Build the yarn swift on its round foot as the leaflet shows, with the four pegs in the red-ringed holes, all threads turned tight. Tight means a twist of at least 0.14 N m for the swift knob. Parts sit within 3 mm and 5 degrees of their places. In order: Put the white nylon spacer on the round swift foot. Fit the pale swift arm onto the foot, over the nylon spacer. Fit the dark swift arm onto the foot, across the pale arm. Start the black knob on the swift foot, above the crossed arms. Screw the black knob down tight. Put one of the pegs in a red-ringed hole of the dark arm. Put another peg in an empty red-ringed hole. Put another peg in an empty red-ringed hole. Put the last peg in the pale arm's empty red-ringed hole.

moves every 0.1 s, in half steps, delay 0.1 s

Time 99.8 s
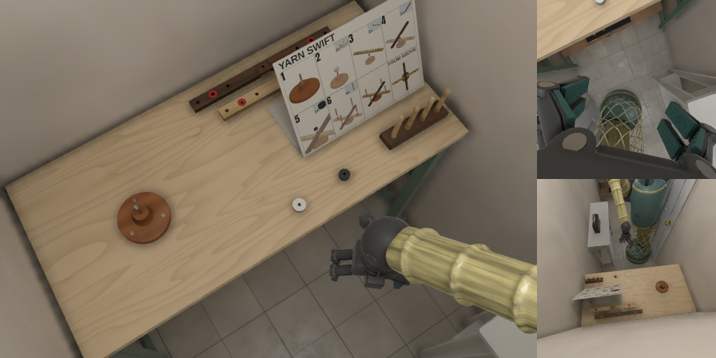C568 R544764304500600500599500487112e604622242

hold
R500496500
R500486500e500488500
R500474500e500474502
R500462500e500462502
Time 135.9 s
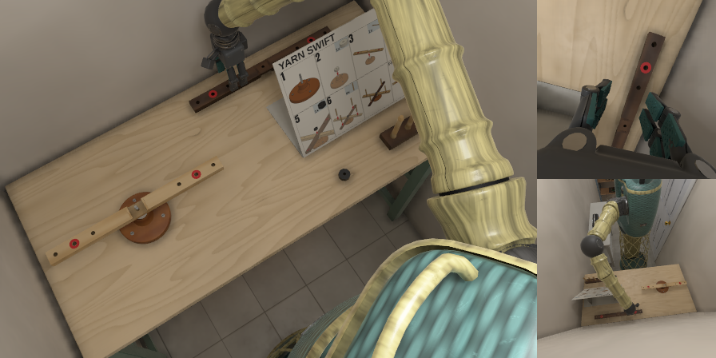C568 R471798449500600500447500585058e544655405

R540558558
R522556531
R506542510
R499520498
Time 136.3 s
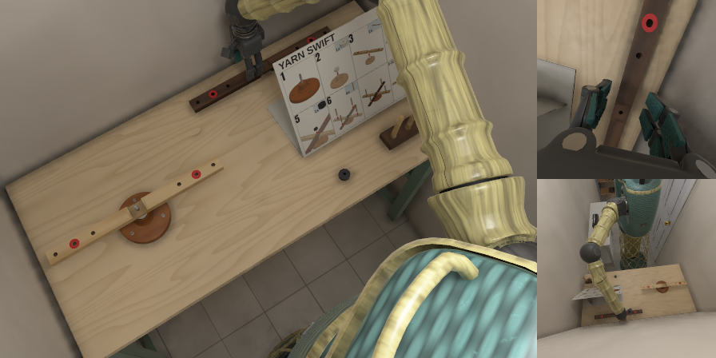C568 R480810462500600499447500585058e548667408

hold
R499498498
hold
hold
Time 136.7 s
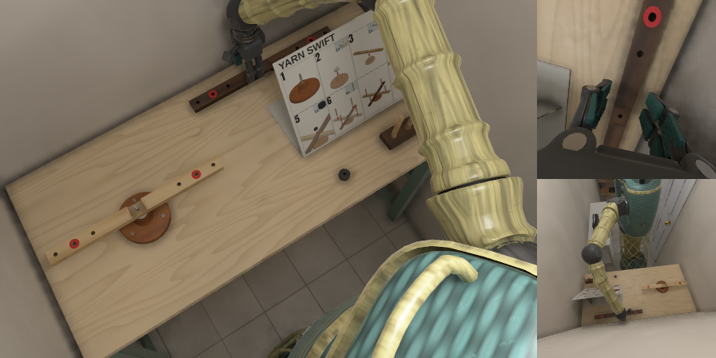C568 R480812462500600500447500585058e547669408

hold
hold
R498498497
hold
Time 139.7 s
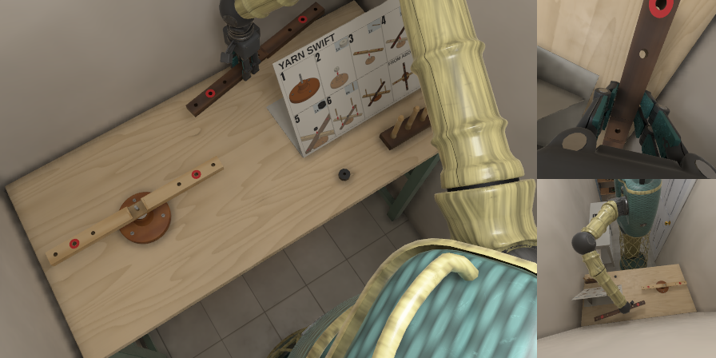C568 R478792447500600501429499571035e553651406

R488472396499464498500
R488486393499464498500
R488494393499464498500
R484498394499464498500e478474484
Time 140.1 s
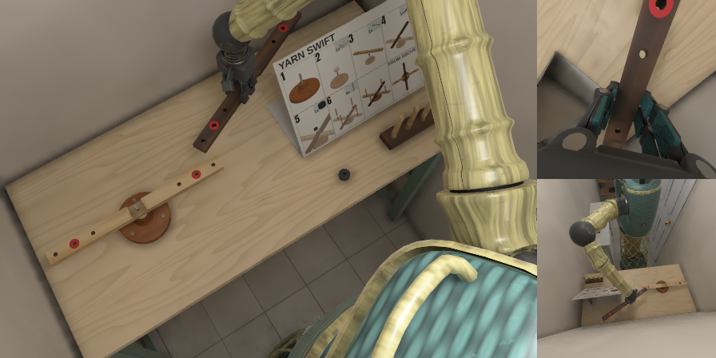C568 R476786425500600501413500549035e552638401

R478498395498466501500e470478483
R470496398498466501500e459482481
R464496400500464500500e453482478
R456498402501464497500e444488476
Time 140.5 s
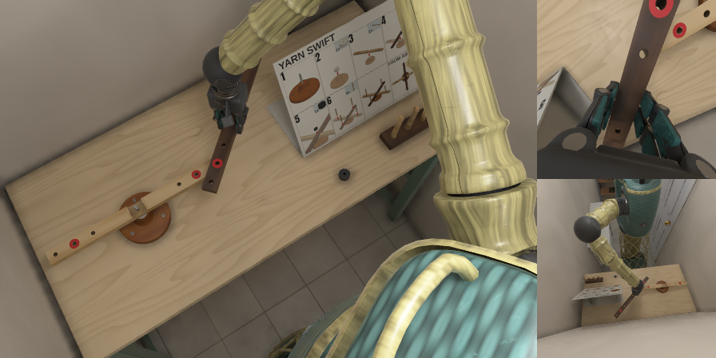C568 R471786402499600500403499523035e545633397

R449498407499466498500
R444498410500466500500
R439498413500464500500
R432498416500464500500e440510477
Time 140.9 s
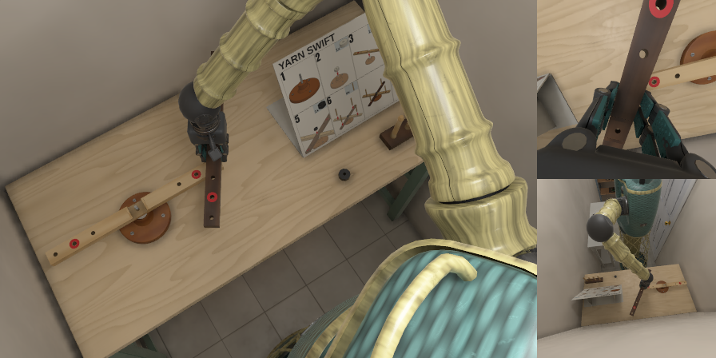C568 R460786382500600500400500496035e531631391

R427498423498466501500
R423498428498466501500
R420496430501466502500
R417498430501466502500e437522472
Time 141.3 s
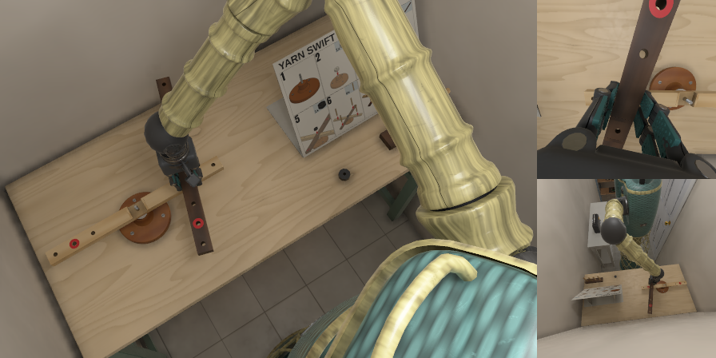C568 R443786365500600499405500470035e518634386

R418498431500468500500e441528474
R422504434500476500500e437530469
R424512437501484502500e435532466
R439522449501490502500e444530469
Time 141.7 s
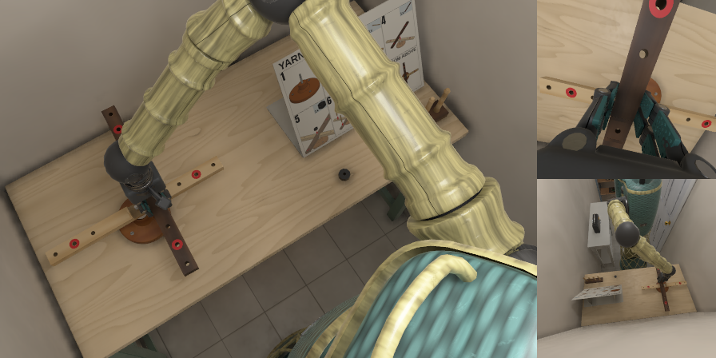C568 R426787350501600500413501450035e504640380

R457530463e456530476
R479530482
R495524496
R503520501
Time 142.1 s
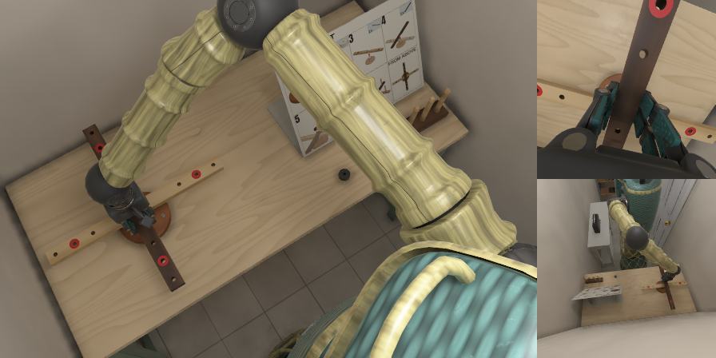C568 R417793344501600500415501447035e494647375

R503518501
R500510500
hold
hold
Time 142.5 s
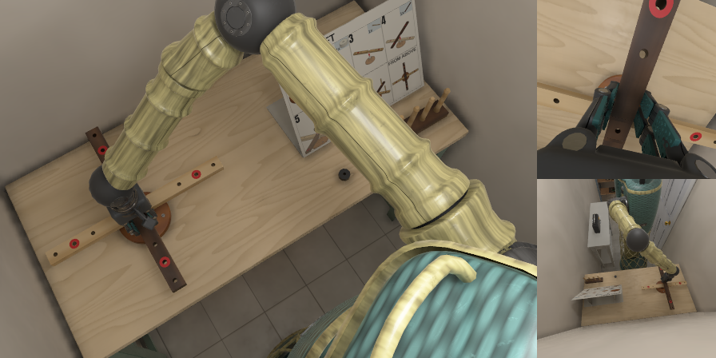C568 R418796344500600500415500447035e493649375

hold
hold
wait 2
R503498501
hold
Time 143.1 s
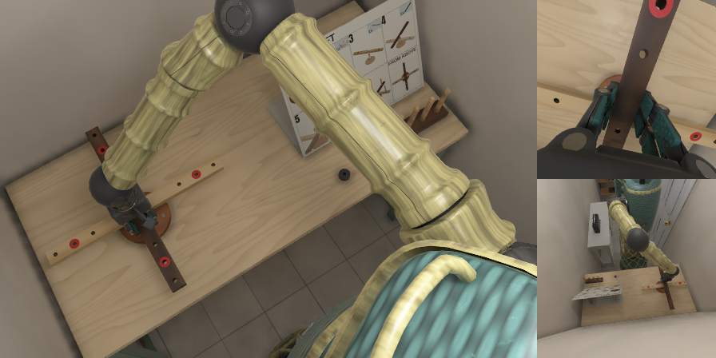C568 R418796344500600500415500447035e493649374

hold
hold
R500502500
R502506499
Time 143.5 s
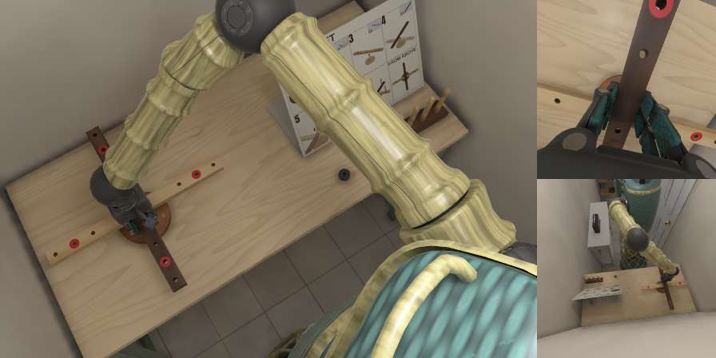C568 R418796344500600500415500447035e493649375

R502508499501498502500
R502508499
R502510499
R500510500
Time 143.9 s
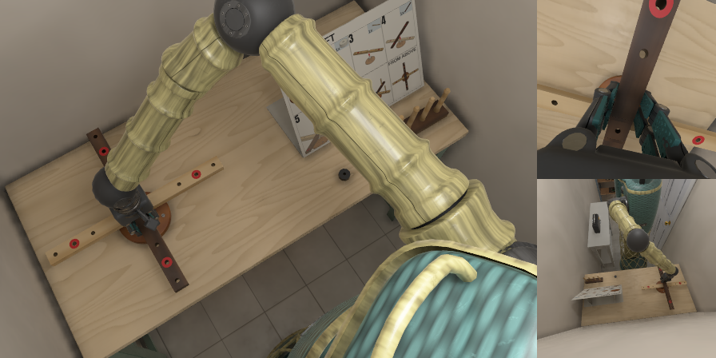C568 R419798344500600500415500447035e492650374

R500510500
R500510500
R500508500
R500508500
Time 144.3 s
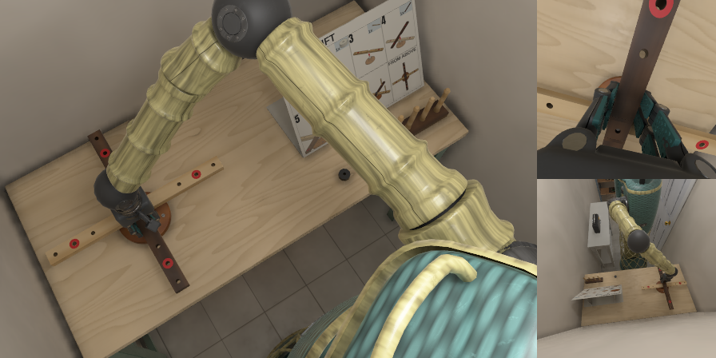C568 R418801344500600500415500447035e491652374

R502510499
R502510499
R500508500
R500498500
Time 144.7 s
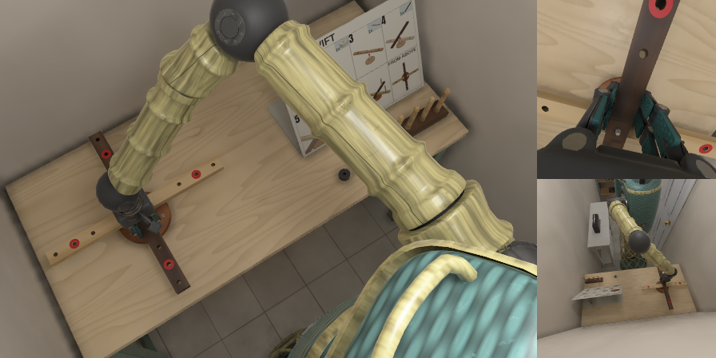C568 R419803344499600501415500447036e490653374

hold
hold
hold
hold
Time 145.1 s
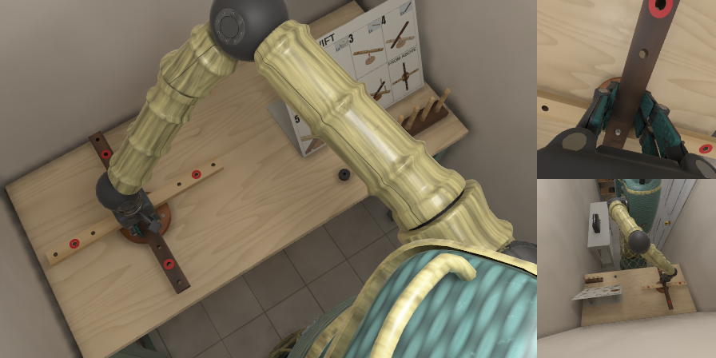C568 R419803344500600500415500447036e490653374

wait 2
R499498498
hold
R499500498
hold
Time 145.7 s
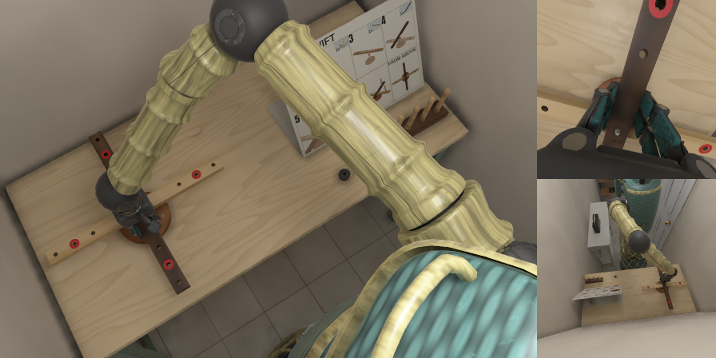C568 R418803344500600500415500447035e490653374

R499504498
R500506500
R500508500
R500508500
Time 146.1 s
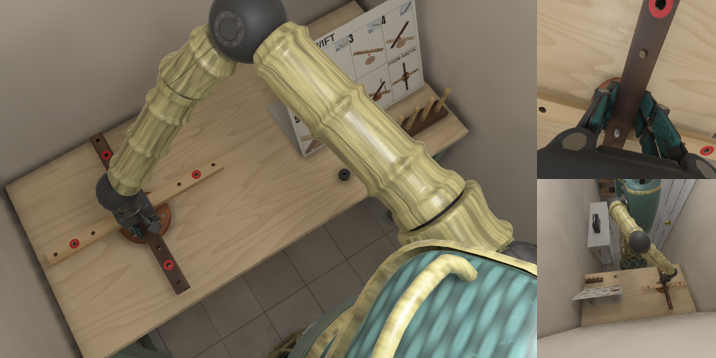C568 R418804344500600500415500447035e490654373

R502506499
R502502499
R500502500
hold
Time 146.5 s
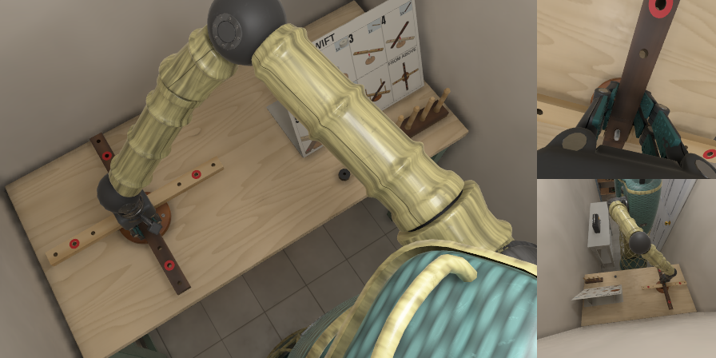C568 R418805344500600500415500447035e489655373

hold
R500498500
hold
hold
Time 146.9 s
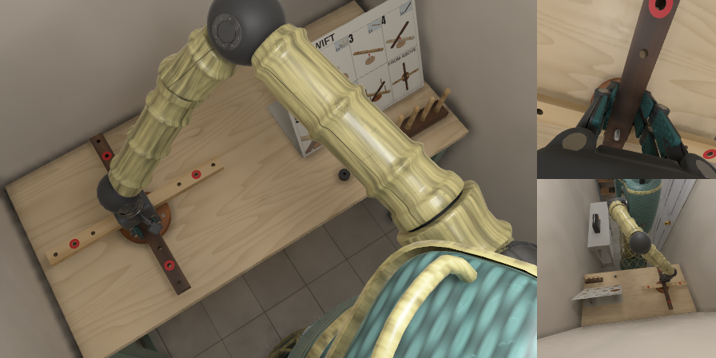C568 R418805344500600500415500447035e489654373

hold
R500500500500500500516
hold
hold
hold
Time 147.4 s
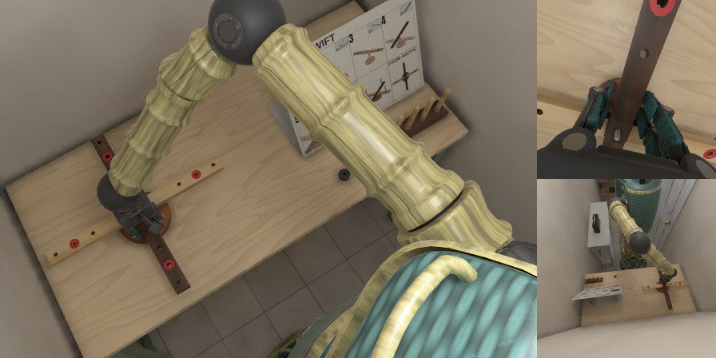C568 R418805344500600500415500447051e489655374

hold
hold
hold
hold
